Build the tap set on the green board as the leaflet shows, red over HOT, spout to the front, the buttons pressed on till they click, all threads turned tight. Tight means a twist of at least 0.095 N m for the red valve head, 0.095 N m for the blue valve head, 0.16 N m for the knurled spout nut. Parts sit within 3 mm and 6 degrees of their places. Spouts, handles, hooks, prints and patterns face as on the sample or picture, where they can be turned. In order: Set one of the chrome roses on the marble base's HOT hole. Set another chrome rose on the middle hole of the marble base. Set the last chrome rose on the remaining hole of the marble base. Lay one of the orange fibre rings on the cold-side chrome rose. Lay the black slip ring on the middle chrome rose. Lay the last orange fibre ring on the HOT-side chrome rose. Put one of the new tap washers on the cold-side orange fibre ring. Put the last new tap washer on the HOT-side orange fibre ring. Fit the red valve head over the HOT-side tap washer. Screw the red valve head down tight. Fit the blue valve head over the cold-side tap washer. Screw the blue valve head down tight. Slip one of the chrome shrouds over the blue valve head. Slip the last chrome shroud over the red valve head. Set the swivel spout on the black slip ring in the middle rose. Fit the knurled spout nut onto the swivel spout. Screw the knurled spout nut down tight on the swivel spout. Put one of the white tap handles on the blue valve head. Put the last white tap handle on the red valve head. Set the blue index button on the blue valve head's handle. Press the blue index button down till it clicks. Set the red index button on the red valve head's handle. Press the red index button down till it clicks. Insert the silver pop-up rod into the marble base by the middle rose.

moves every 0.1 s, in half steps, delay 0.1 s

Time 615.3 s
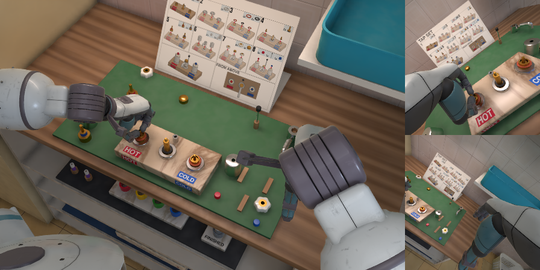C553 R543669351500600500540500591119t521486652i530630654m506630655e580660231 L455743434500600500442500419000t524455633i528429635m509444579e323689417

L500494500t500501500
L500484500t500503500i500497500
L500470500t500504500i500497500
L500452500t500503500m500500501
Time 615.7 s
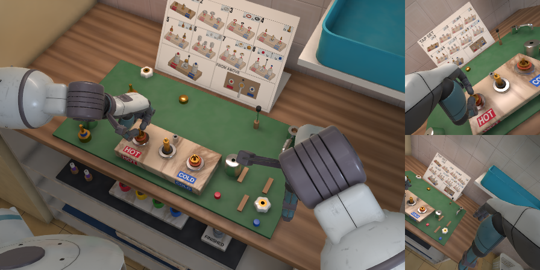C553 R543669351500600500540500591119t521486652i530630654m506630655e580659231 L455739434500600500442500419002t524457633i528427635m509444579e323688417

L500440500t500501500i499498500m500501506
L502446499m500500507
L500466497m500500507
L500484500m500500507
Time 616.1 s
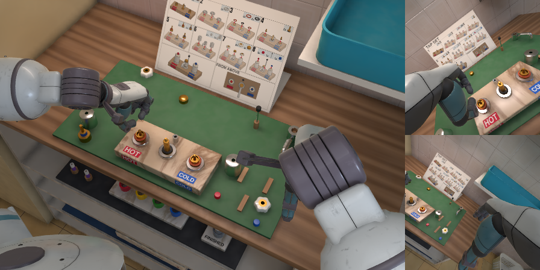C553 R543669351500600500540500591119t521486652i530630654m506630655e580659231 L455729434500600500442500419003t524459633i527425635m509444586e323688417

Lm500501506
Lm500501505
hold
hold
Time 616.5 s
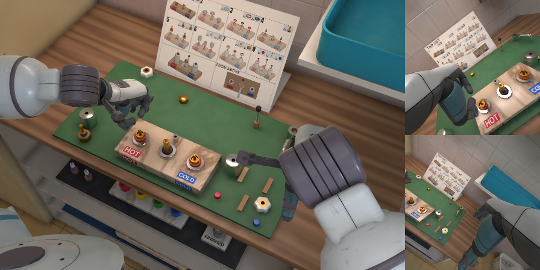C553 R543669351500600500540500591119t521486652i530630654m506630655e580659231 L455728434500600500442500419003t524459633i527425636m509445592e324688418

Lt500504506i499494507m499500506
Lt500517516i499477518m499498525
Lt499537520i502458519m498473550
Lt499544514i506455510m500434554
Lt500535505i506472501m501435536
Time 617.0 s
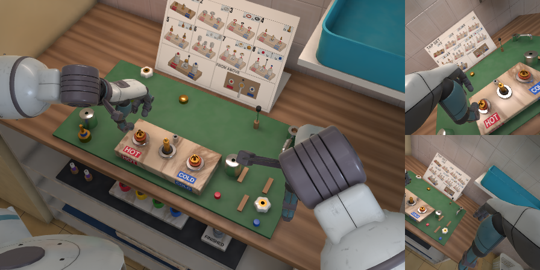C553 R543669351500600500540500591119t521486652i530630654m506630655e580659231 L455728434500600500442500419049t524483652i527392656m507435631e324688418

Lt498522498i505489498m503450512
Li503495499m502478501
hold
hold
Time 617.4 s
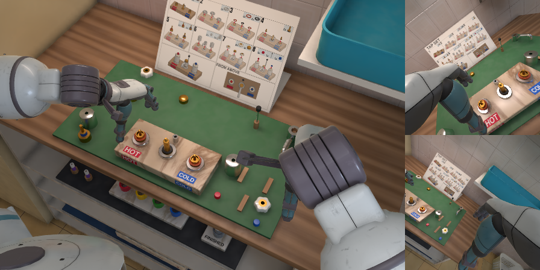C553 R543669351500600500540500591119t521486652i530630654m506630655e580659231 L455728434500600500442500419119t522512652i533372654m509372655e324688418

hold
hold
hold
L500488500t500491502i500505501m500502500
L498474501t500488502i500509501m500506500
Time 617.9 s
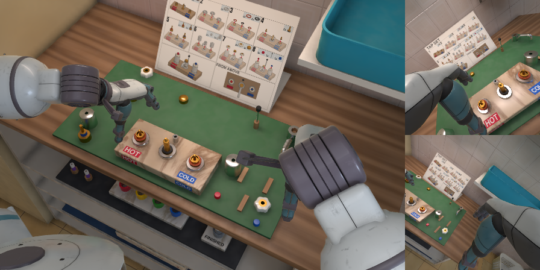C553 R543669351500600500540500591119t521486652i530630654m506630655e580660231 L455728434500600500442500419119t521512652i533372654m509371655e324688418

L496462508t500485501i500511500m500509499
L495462519t500488500i500511500m500511500
L491474536t500490500i500510500m500511500
L489494549t500490500i500510500m500511500
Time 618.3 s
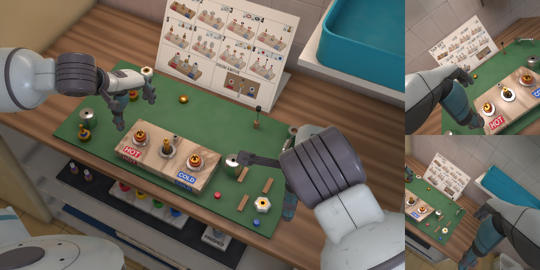C553 R543669350500600500540500591119t521486652i530630654m506630655e580659231 L454721438500600500442500419091t522495653i533386655m509383655e324687418

L487506556t500489500i500511500m500511500
L487512553t500489500i500511500m500511500
L487514553t500490500i500511500m500511500
L487514553t500491500i500511500m500511500
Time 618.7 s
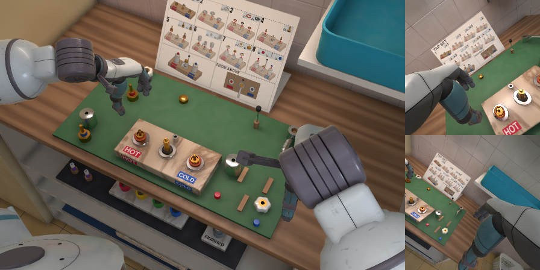C553 R543669351500600500540500591119t521486652i530630654m506630655e580660231 L451723449500600499442500419064t522483653i533399655m509396655e322687416

L487514553502502499500t500492500i500511500m500511500
L487516553t500493500i500505500m500511500
L487516553t500498500i500505500m500505500e496506498
L488516552t500498500m500504500e498506501
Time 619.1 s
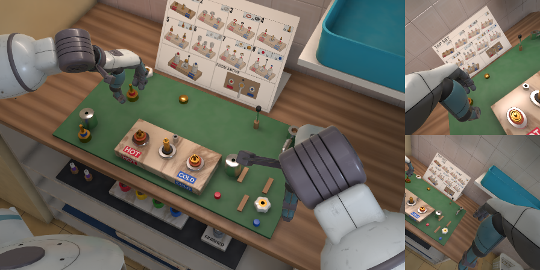C553 R543669351500600500540500591119t521486652i530630654m506630655e580660231 L448726461500600500441500419045t522475653i533409655m509409655e320687415

L488516552m500501500e498504501
L487514553t500495499i500503499m500504499e501500502
L487516553t500499500i501500500m500501500e500502503
L488518552
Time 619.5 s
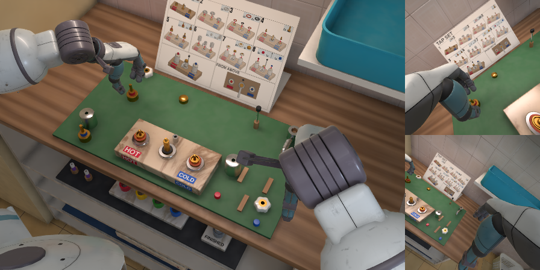C553 R543669351500600500540500591119t521486652i530630654m506630655e580660231 L446729472500600500441500419039t522472653i533412654m509412654e321688415

L487522550t500501500i500499500
L489524546501502502500
L492524531
L496524514
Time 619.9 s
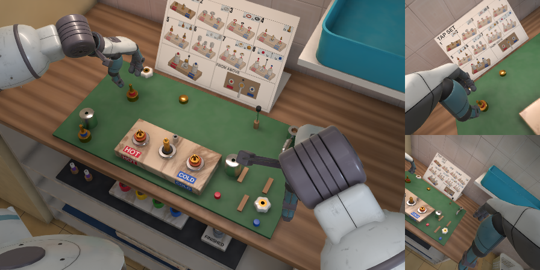C553 R543669351500600500540500591119t521486652i530630654m506630655e580660231 L444734481500600500440499420041t522473653i534411654m509411655e321688416

L500514503
L500504500
hold
hold
L502510499
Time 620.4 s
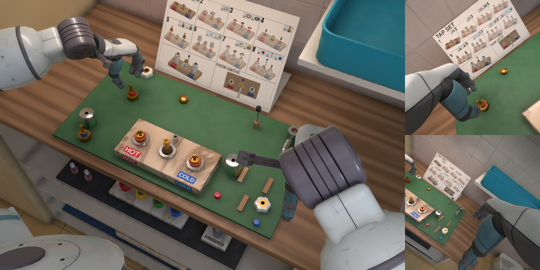C553 R543669351500600500540500591119t521486652i530630654m506630655e580660231 L444736481500600500440500420041t522473653i533411654m509411655e321688416

L502520499
L502524499499498498500
L502524499
L502526499
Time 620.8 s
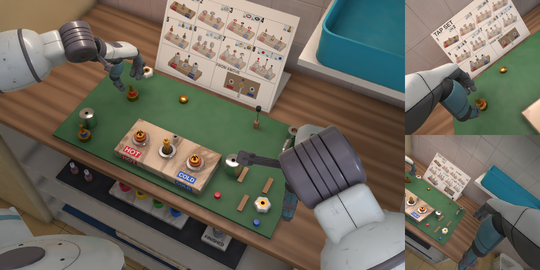C553 R543669351500600500540500591119t521486652i530630654m506630655e580660231 L444740481500600500441500419041t522473653i533411654m509411655e321688416

L501530502
L501538502
L500544500
L500540500
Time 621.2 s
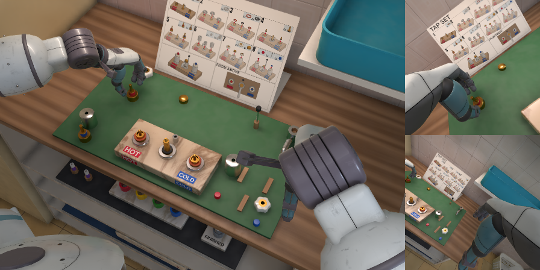C553 R543669351500600500540500591119t521486652i530630654m506630655e580660231 L444747481500600499441500419041t522473653i533411654m509411655e321689416

L500534500
L500524500
L500516500
L500508500
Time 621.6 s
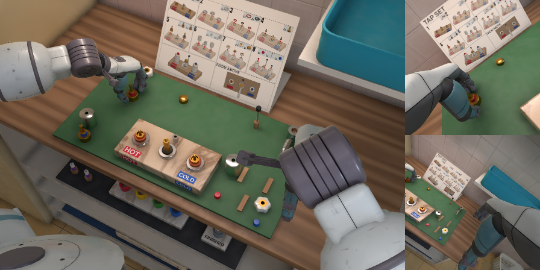C553 R543669351500600500540500591119t521486652i530630654m506630655e580660231 L444753481500600500441500419041t522473653i533411654m509411655e322689416

hold
hold
hold
Lt500497500i500502500m500504500
Lt500496500i500504500m500505500
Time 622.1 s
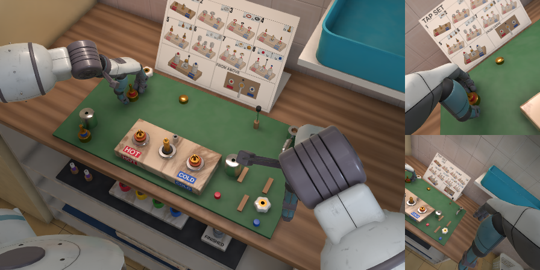C553 R543669351500600500540500591119t521486652i530630654m506630655e580660231 L444754481500600500441500419040t522473653i533412654m509412655e322689416

Lt500496500m500505500
Lt500496500i500504500m500505500
Li500504500m500505500
Lt500497500m500505500
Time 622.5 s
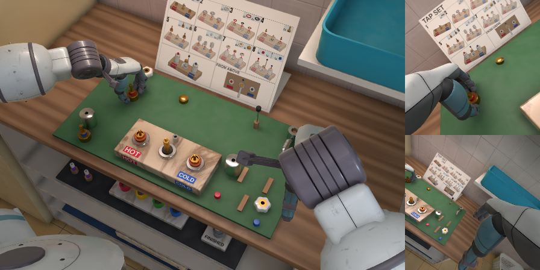C553 R543669351500600500540500591119t521486652i530630654m506630655e580660231 L444754481500600500441500419031t522468653i533417654m509418655e322689416

Lt499502500i500504500m500500499
Li500504500m500499499
Lt500495499i500501500m500503499
Lt501486497i499503499m500508498
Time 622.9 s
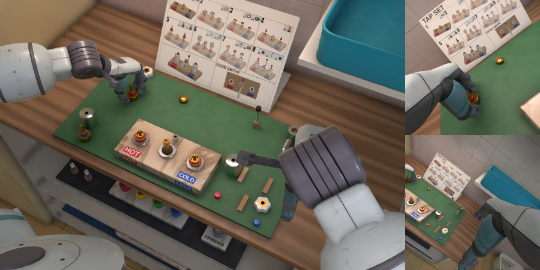C553 R543669351500600500540500591119t521486652i530630654m506630655e580660231 L444754481500600500441500419031t521470653i534419655m509418654e322689416

Lt501485497
Lt501489498m500505499
Lt501488498i500504499m499506498
Lt501486497i500505499m499508498
L500496500m499508497
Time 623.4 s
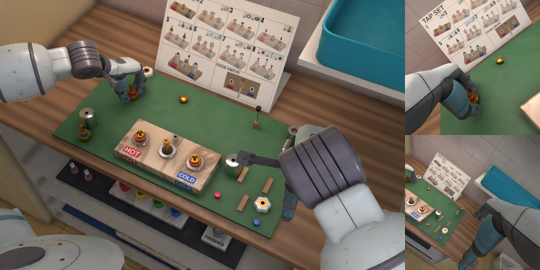C553 R543669351500600500540500591119t521486652i530630654m506630655e580660231 L444754481500600500441500419028t522467653i533419654m509419655e322689416

L500486500t501484496i499507498m500509497
L500470497500496500500m500510497
L502452490500488500500t501483496
L505446472500478500500t501482495i499507498m499510496
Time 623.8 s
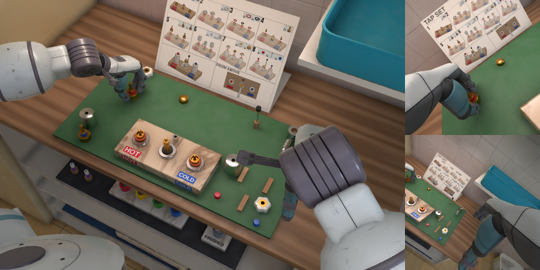C553 R543669351500600500540500591119t521486652i530630654m506630655e580660231 L444750481500600499443500418027t522467653i534419654m509420655e321689416

L510450447500472500500t501480495i499508498m499511496
L516458429501468502500t502478494m499512495
L520466421500466503500i499509497
L520470418498464501500t501479494
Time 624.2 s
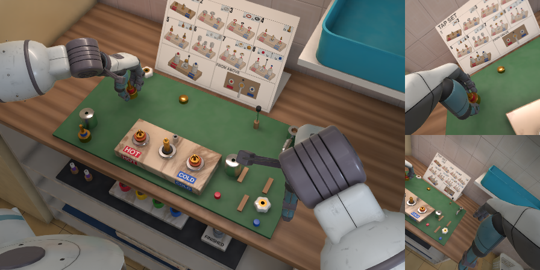C553 R543669351500600500540500591119t521486652i530630654m506630655e580660231 L447740469501600500461501408026t522467653i534419654m508420655e323689417

L521474417498466501500
L521474417498466501500
L520476415498466501500e556504539
L520478415498466501500e565500540
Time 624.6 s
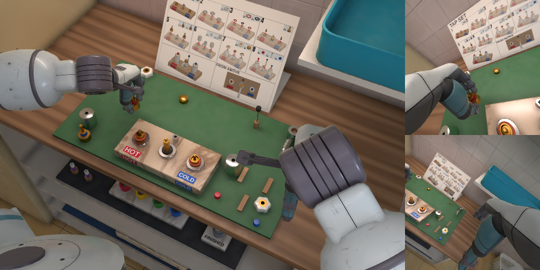C553 R543669351500600500540500591119t521486652i530630654m506630655e580660231 L450735454501600500483500402026t522467653i534420654m508420655e329690421

L522482414498466504500e574500545
L519498426498468504500e574504542
L513518450500474503500
L507530474498482501500
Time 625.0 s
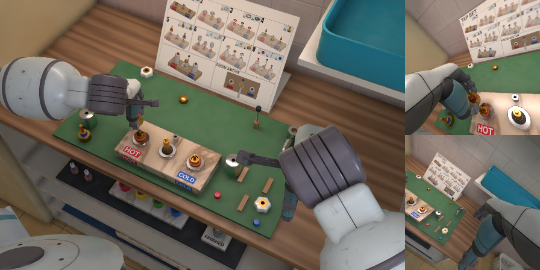C553 R543669350500600500540500591119t521486652i530630654m506630655e580660231 L454732436501600501509501400026t522467653i534420654m508420655e344690430

L504528489
L502518496
L500508500498500501500
L500500500
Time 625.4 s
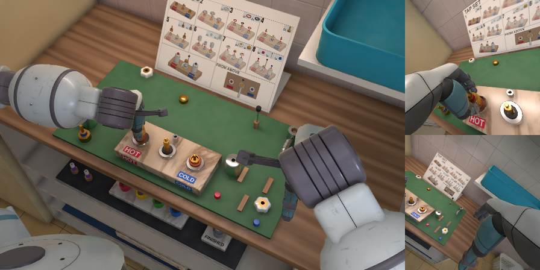C553 R543669351500600500540500591119t521486652i530630654m506630655e580660231 L455737434501600500515500401026t522467653i534420654m508420655e346692431

hold
hold
L503502497498500504500
L505504496497500505500
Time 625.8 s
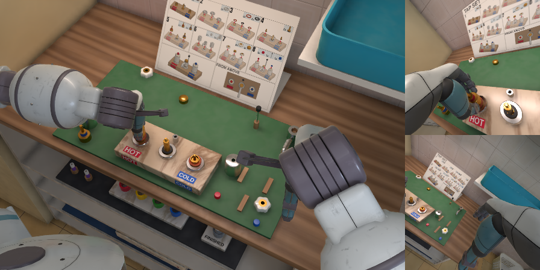C553 R543669351500600500540500591119t521486652i530630654m506630655e580660231 L455737434500600500515500401026t522467653i534420654m508420655e346692431

L503508497497500505500
L502512499
L500512500
L500510500
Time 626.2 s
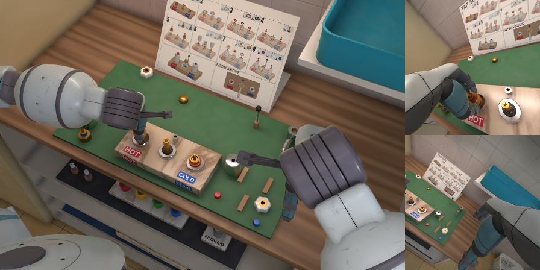C553 R543669351500600500540500591119t521486652i530630654m506630655e580660231 L455739433497600498515499401026t522467653i534420654m508420655e349692432

hold
hold
hold
L500500500
hold
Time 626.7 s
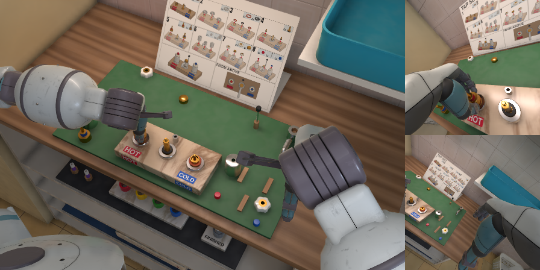C553 R543669351500600500540500591119t521486652i530630654m506630655e580660231 L455739433497600498515498401026t522467653i534420654m508420655e349692432

hold
hold
L500500500
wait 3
L500504500500510500500t501478494i498509498m500513495
L499506498500522500500t501477494
L499506498502542499500
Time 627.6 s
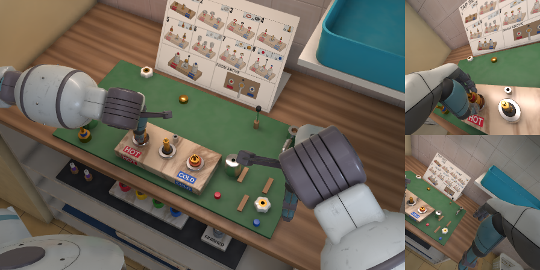C553 R543669351500600500540500591119t521486652i530630654m506630655e580660231 L456739433497600498511498401026t522467653i534419654m509420654e347692431

L499506498502562499500
L499506498500582500500
L499506498499596498500
L499506498499598498500
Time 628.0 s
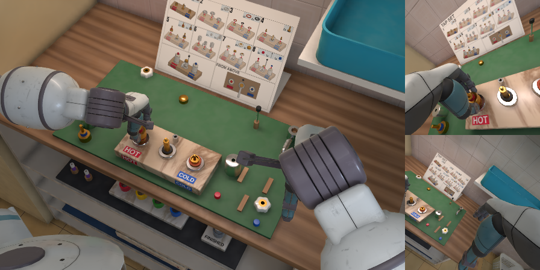C553 R543669351500600500540500591119t521486652i530630654m506630655e580660231 L456739433496600500463498407026t522466653i533419654m509420655e330690422

L499506498500592497500
L499506498500586497500
L499504498499582496500
L499504498497578497500e479500484
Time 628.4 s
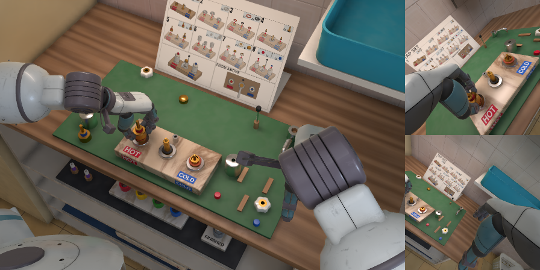C553 R543669351500600500540500591119t521486652i530630654m506630655e580660231 L455740433496600502414498449026t521466653i533419654m509420655e319687414

L499504498499574498500
L499504498499574498500m500515494
L499504498499576498500
L499504498499578498500
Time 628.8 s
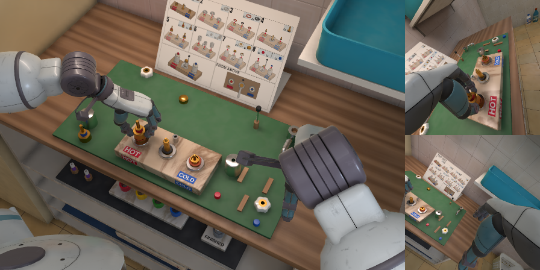C553 R543669351500600500540500591119t521486652i530630654m506630655e580660231 L455740433498600503400498501026t521466653i533419654m509419655e320688414

L499504498500584500500
L499504498500590500500
L499504498498598501500
L499504498498606501500e587514557
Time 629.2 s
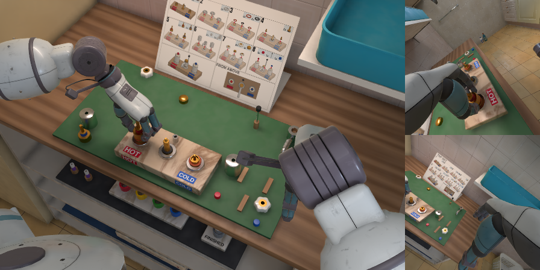C553 R543669351500600500540500591119t521486652i530630654m506630655e580660231 L455740433501600504419499559026t521466653i533420654m510419655e330690422

L499504498500614503500
L499504498501616502500
L499504498500606503500e598510545
L499504498500588503500
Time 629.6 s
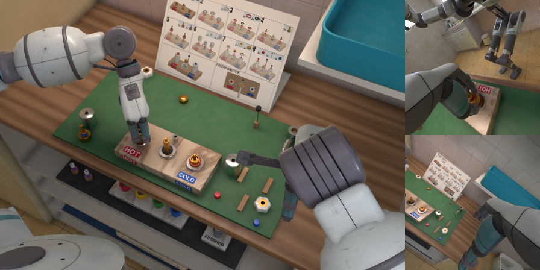C553 R543669351500600500540500591119t521486652i530630654m506630655e580660231 L455740433504600502486498599026t520467653i533420654m510420655e350693433

L499504498500560503500
L499504498500530503500
hold
Lt503477494i499508498
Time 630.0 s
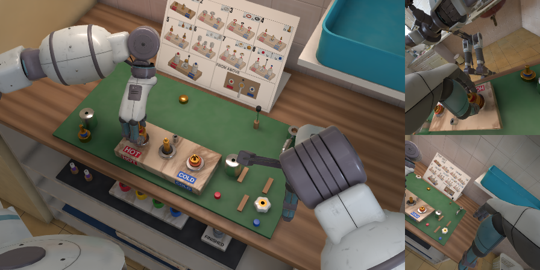C553 R543669351500600500540500591119t521486652i530630654m506630655e580659231 L455740433504600501522499598026t521467653i533420654m510420655e357694435

hold
L500500500500500500500
hold
hold
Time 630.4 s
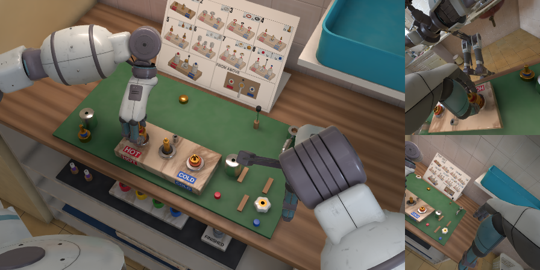C553 R543669351500600500540500591119t521486652i530630654m506630655e580660231 L456740433503600501523498597026t522467653i534420654m510420655e357694436

hold
L500500500
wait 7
L499502498t502481495i499506498m499511495
L497506500498498501500t501493498i500502499m499504498
L497506500t500501500i500499500m500499500
L499504498500496500500
L499504498500488500500i500499500m501499500
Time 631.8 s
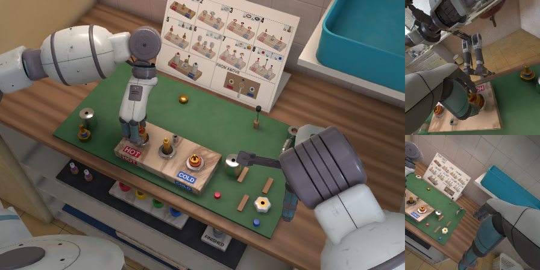C553 R543669350500600500540500591119t521486652i530630654m506630655e580660231 L455740433503600501521498598030t521470653i534419654m510419655e357694435

L497504500500478500500t501500500i500498500m500499500
L498502501498460501500t501501500i500497500m500497500
L500500500498440501500t501505500i500493501m500491500
L500498500499416498500t500506500m500491500
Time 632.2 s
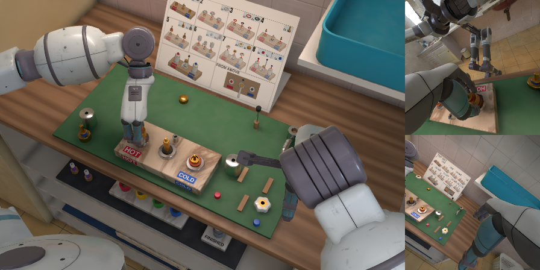C553 R543669351500600500540500591119t521486652i530630654m506630655e580660231 L455741433501600502493499600035t522472654i534416654m510416655e351694433

L500498500499400498500t500504500i500495501m499494500
L500498500499390498500t499500500i500498500m499499500
L500498500499390498500
L500498500499396496500
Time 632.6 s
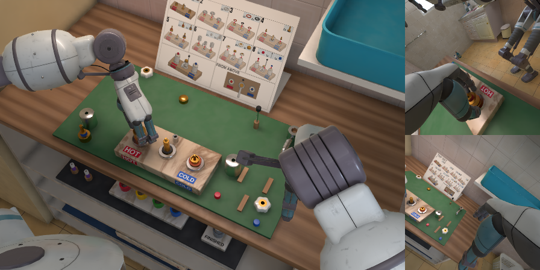C553 R543669351500600500540500591119t521486652i530630654m506630655e580660231 L455741433498600502426497568043t521475654i534411655m509410655e332691424

L500498500499404496500i500499500
L500498500500412497500
L500498500500418497500e455490465
L500500500500422497500
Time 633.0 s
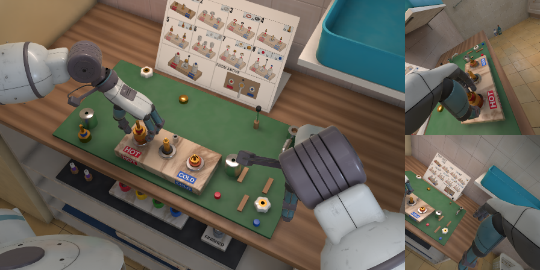C553 R543669351500600500540500591119t521486652i530630654m506630655e580660231 L455740433498600501400498509043t521474654i534411655m509410655e320688415

L501500502500424497500
L503498500500426497500
L502498499500426497500
L500500500502424499500
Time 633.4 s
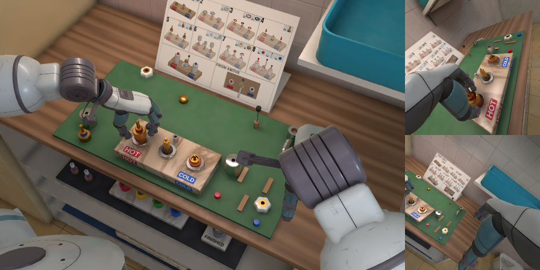C553 R543669351500600500540500591119t521486652i530630654m506630655e580660231 L455740433499600499410499456043t521474654i534411655m509410655e317687412

L500500500502420499500
L503500500502418499500
L501500502501410502500
L501500502501404502500e592522566
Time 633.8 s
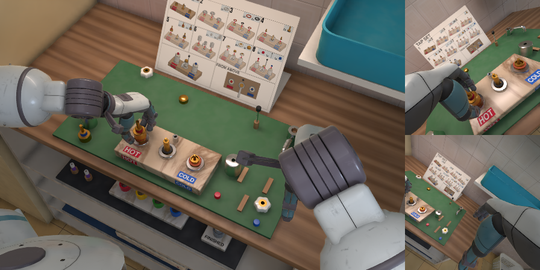C553 R543669351500600500540500591119t521486652i530630654m506630655e580660231 L455740433500600499451499413043t521474654i534411655m509410655e326690419

L503500500501410502500
L502498499503426503500e595512554
L500502497503454503500
L500498500503480503500
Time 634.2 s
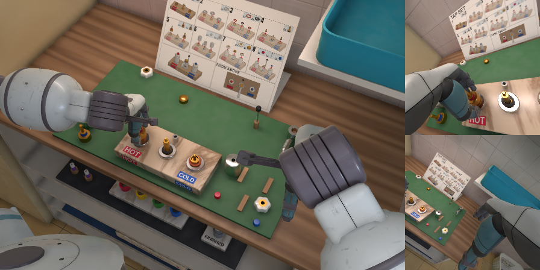C553 R544669351500600500540500591119t521486652i530630654m506630655e580659231 L455740433501600500502500400043t521474654i534411655m509410655e342692429

L500498500
hold
Lt500498500i500502500m500502500
Lt500494500i500505500m500505500
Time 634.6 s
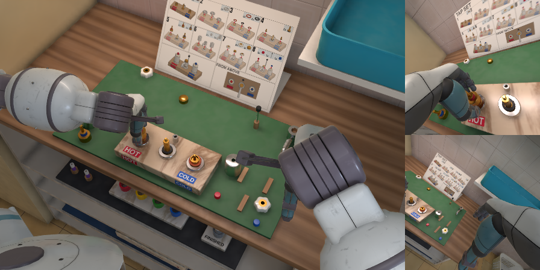C553 R543669351500600500540500591119t521486652i530630654m506630655e580659231 L455740433500600500504500400042t521474654i534411655m509411655e343692430

L500500503500502500500t500491500i500509500m500508500
Lt500494500i500506500m500506500
L500500503500504500500t500499500i500506500m500506500
L500502503500510500500t500496498i500502499m500501499
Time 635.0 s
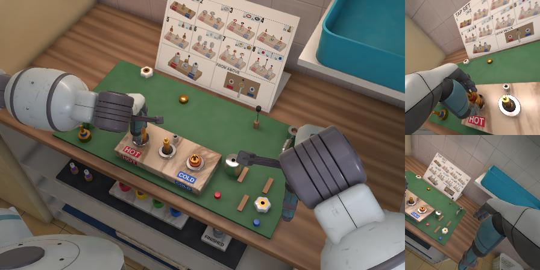C553 R543669350500600500540500591119t521486652i530630654m506630655e580659231 L455740433500600500502500400031t521469654i534418655m509418655e343692430

L500502500500518500500t501486497i499506498m500504498
L500500500500536500500t502477494i499509497m500507497
L500500500500556500500t502474493i498511497m499509496
L498500501500574497500m499509497
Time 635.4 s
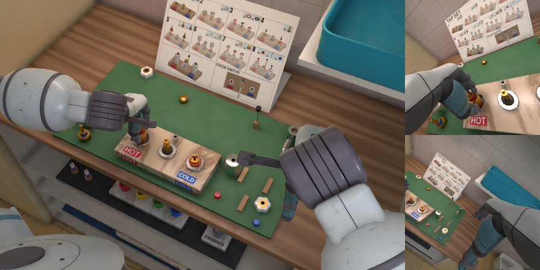C553 R543669351500600500540500591119t521486652i530630654m506630655e580659231 L455740433499600500477500403027t521467653i534419654m509420654e335691425

L498498501500588497500i498511497
L498498501500592497500m500509497
L500498503500586497500
L500498503499580496500e456496466
